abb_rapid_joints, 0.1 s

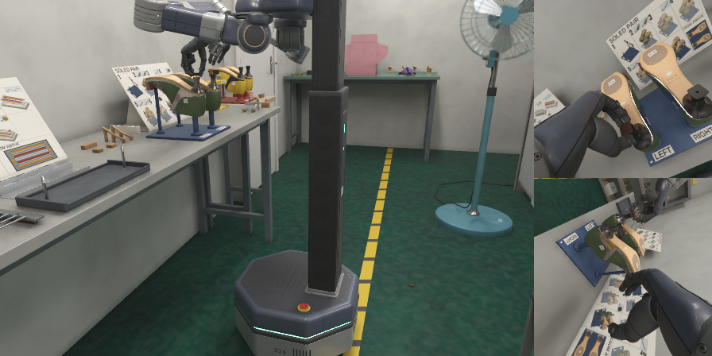R joints 78 79 -60 96 111 -84 -81, 463 -310 1123, 51 0 -86, -1 100 0, 58, tips 15 10 124, 24 84 125, 7 84 126, -10 40 66, -21 39 59. L joints 27 104 -75 125 71 -97 99, 379 41 1098, 3 -6 -100, -100 -1 -3, 18, tips 15 -29 124, 23 -61 126, 6 -62 125, -10 -42 56, -22 -42 51. Torso joints 600. Base. Camera -380 1421 1203, 31 -89 -32, -95 -32 -3
T_ROB_R: MoveAbsJ [77.6,79.1,-59.5,96.0,110.9,-84.5,-80.7], vmax, fine, tool0;
T_ROB_R: g_MoveTo 58.5;
T_ROB_R: Set_thumb [14.6,10.2,124.2];
T_ROB_R: Set_index [23.7,83.5,125.5];
T_ROB_R: Set_middle [6.6,83.8,125.7];
T_ROB_R: Set_ring [-9.6,40.1,66.0];
T_ROB_R: Set_little [-21.4,39.2,59.4];
T_ROB_L: MoveAbsJ [26.8,104.2,-75.0,125.2,71.2,-97.4,98.9], vmax, fine, tool0;
T_ROB_L: g_MoveTo 18.2;
T_ROB_L: Set_thumb [14.7,-28.5,124.2];
T_ROB_L: Set_index [23.4,-61.4,125.6];
T_ROB_L: Set_middle [5.7,-62.1,125.1];
T_ROB_L: Set_ring [-10.4,-41.8,55.8];
T_ROB_L: Set_little [-22.0,-42.0,50.9];
Set_torso [599.7];
Set_base [0.0,0.0,0.0];

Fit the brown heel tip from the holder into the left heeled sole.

T_ROB_R: MoveAbsJ [77.5,79.1,-59.5,95.9,110.9,-84.5,-80.7], vmax, fine, tool0;
T_ROB_R: g_MoveTo 58.6;
T_ROB_R: Set_thumb [14.6,10.6,124.2];
T_ROB_R: Set_index [23.7,83.3,125.5];
T_ROB_R: Set_middle [6.1,84.4,125.7];
T_ROB_R: Set_ring [-9.6,40.2,65.8];
T_ROB_R: Set_little [-21.3,38.8,59.0];
T_ROB_L: MoveAbsJ [26.7,104.1,-75.5,125.2,71.0,-97.3,99.0], vmax, fine, tool0;
T_ROB_L: g_MoveTo 3.1;
T_ROB_L: Set_thumb [16.3,-46.0,119.1];
T_ROB_L: Set_index [22.0,-51.5,122.5];
T_ROB_L: Set_middle [5.5,-54.4,122.2];
T_ROB_L: Set_ring [-10.1,-41.7,56.4];
T_ROB_L: Set_little [-21.4,-41.7,51.3];
Set_base [0.1,0.0,0.0];
